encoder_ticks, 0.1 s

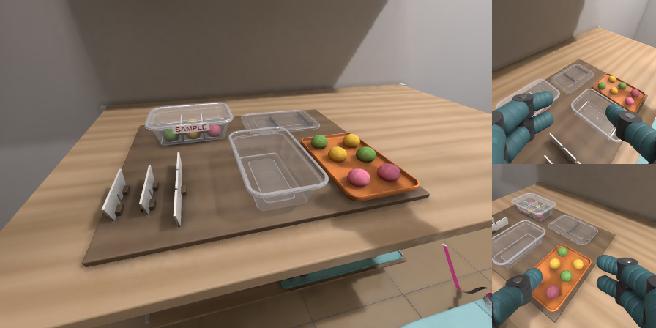R joints -16 50 47 133 93 -66 63, 356 -385 219, 73 45 -52, 57 -82 9, 54, tips 0 -40 146, 12 30 147, -12 30 147. L joints 45 43 -14 140 -123 75 -69, 424 49 272, 53 -70 -47, -79 -62 3, 51, tips 0 40 146, 12 -28 147, -12 -28 147. Torso joints 468. Base. Head -14 36. Camera 192 -22 232, 78 -20 -59, -25 -97 0
1871,2616,2577,3559,3107,1295,2760,54,0,-40,146,12,30,147,-12,30,147,2561,2534,1886,3643,648,2907,1264,51,0,40,146,12,-28,147,-12,-28,147,468,0,0,2048,1886,2459

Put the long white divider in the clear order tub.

1920,2667,2489,3567,3025,1300,2856,40,0,-30,146,12,27,147,-12,27,147,2595,2516,1838,3648,589,2985,1358,30,0,29,146,12,-16,147,-12,-16,147,468,0,0,2048,1885,2457
